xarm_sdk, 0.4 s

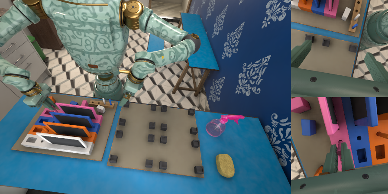R 439 -127 115, 1 20 -98, 100 0 1, 9. L 385 246 231, 0 -41 -91, -100 -1 0, 110. Base. Camera 774 354 724, -62 -1 -79, -10 99 7
right.set_servo_cartesian([438.7, -127.3, 115.3, 179.6, -11.7, 90.0])
right.set_gripper_position(69)
left.set_servo_cartesian([384.9, 246.1, 231.2, -180.0, -24.5, -89.6])
left.set_gripper_position(850)
base.move(0.0, 0.0, 0.0)

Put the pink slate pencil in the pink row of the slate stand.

right.set_servo_cartesian([438.4, -127.4, 87.5, 179.3, -11.3, 90.0])
right.set_gripper_position(60)
base.move(0.0, 0.1, 0.0)
